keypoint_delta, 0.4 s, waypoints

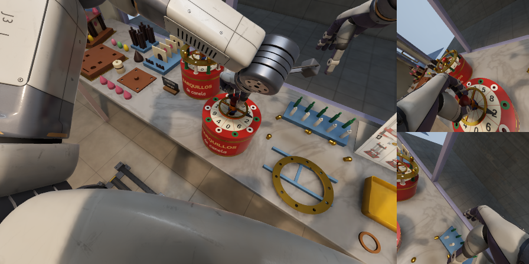R 341 240 397, 0 100 0, 26 0 97, 96, tips 15 -12 123, 21 106 124, 4 106 125, -13 107 122, -28 104 102. L 114 344 344, 0 100 5, 13 5 -99, 22, tips 17 -27 125, 24 -63 125, 5 -64 125, -9 -40 60, -21 -39 54. Camera 551, 0 84 54, 100 0 0

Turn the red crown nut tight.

R499500500501499500501499500 L493500501485499518534501474t498480494i499509497m500510496r500499497l500499498
